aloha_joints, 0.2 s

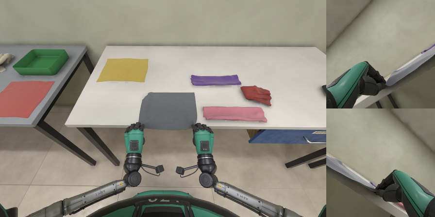R joints 1 40 -59 99 -94 -64 125, 418 -146 812, 86 1 -51, 51 0 86, 0, tips 17 46 124, 23 52 126, 6 46 126, -12 46 122, -28 49 109. L joints 7 34 -66 96 -90 -69 119, 421 101 812, 87 1 -50, -50 -1 -87, 0, tips 15 -40 125, 22 -49 125, 5 -47 126, -12 -47 122, -27 -49 109. Torso joints 311. Base. Head 0 49. Camera 104 0 1359, 61 0 -79, 0 -100 0
[0.130, 0.598, -1.159, 1.667, -1.574, -1.199, 2.082, 0.00, 0.015, -0.040, 0.125, 0.022, -0.049, 0.125, 0.005, -0.047, 0.126, -0.012, -0.047, 0.122, -0.027, -0.049, 0.109, 0.024, 0.706, -1.030, 1.724, -1.632, -1.109, 2.174, 0.00, 0.017, 0.046, 0.124, 0.023, 0.052, 0.126, 0.006, 0.046, 0.126, -0.012, 0.046, 0.122, -0.028, 0.049, 0.109, 0.311, 0.000, 0.000, 0.000, 0.001, 0.850]

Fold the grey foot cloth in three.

[0.123, 0.619, -1.141, 1.724, -1.520, -1.170, 2.029, 0.00, 0.020, -0.080, 0.102, 0.018, -0.026, 0.113, 0.005, -0.036, 0.119, -0.012, -0.048, 0.122, -0.027, -0.049, 0.109, 0.014, 0.728, -1.008, 1.786, -1.564, -1.072, 2.114, 0.00, 0.021, 0.083, 0.102, 0.018, 0.026, 0.113, 0.005, 0.036, 0.119, -0.012, 0.046, 0.122, -0.028, 0.049, 0.109, 0.311, 0.000, 0.000, 0.000, 0.001, 0.850]
